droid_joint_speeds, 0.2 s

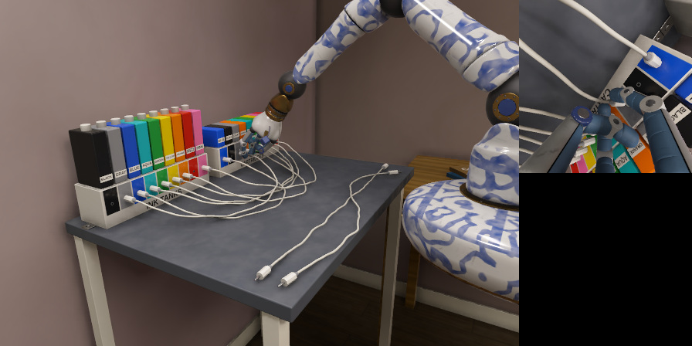R joints 23 46 22 91 -35 13 17, 714 -63 54, 57 3 -82, 82 4 57, 22, tips 0 28 103, 13 7 147, -12 5 146. Torso joints 536. Base. Camera 36 803 352, 57 -76 -31, -81 -59 -4

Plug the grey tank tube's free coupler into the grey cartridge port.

[0.00, 0.00, 0.00, 0.00, 0.00, 0.00, 0.00, 0.98, 0.000, 0.000, 0.000, -0.024, -0.015, -0.008, 0.011, -0.006, -0.004, 0.000, 0.000, 0.000, 0.00]
